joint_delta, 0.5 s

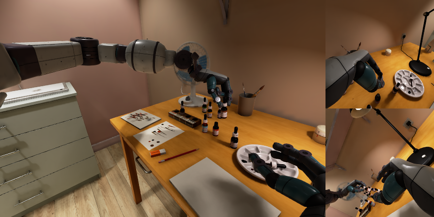R joints 28 18 6 127 65 -39 53, 659 -158 144, 34 94 -1, 94 -34 1, 46, tips 22 24 153, 34 91 154, 9 91 154. L joints 128 48 -102 93 108 -33 29, 842 92 159, -17 -56 -81, -95 30 -1, 5, tips 21 -40 153, 25 -74 155, 9 -55 79. Torso joints 317. Base. Camera 306 -256 410, 50 77 -40, 82 -57 -7

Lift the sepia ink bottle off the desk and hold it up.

R499500500499501501499501t500500500i500500501m500500500 L505455516579513480478495t502486496i502514495m500499499 T501 B500500500
